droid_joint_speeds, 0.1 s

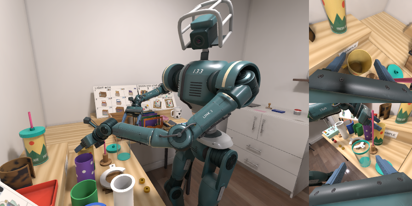R joints -49 60 24 128 -77 36 -56, 341 -270 181, 53 66 -53, 78 -63 -1, 88. L joints 51 -5 -55 56 -136 42 -8, 604 -158 143, 47 -62 -63, -80 -60 0, 84. Torso joints 485. Base. Camera 599 570 517, -44 -87 -23, -89 45 2

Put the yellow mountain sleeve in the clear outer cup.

[0.00, 0.00, 0.00, 0.00, 0.00, 0.00, 0.00, 0.20, 0.01, -0.01, 0.00, -0.02, 0.02, -0.01, -0.02, 0.26, 0.000, 0.000, 0.000, 0.00]
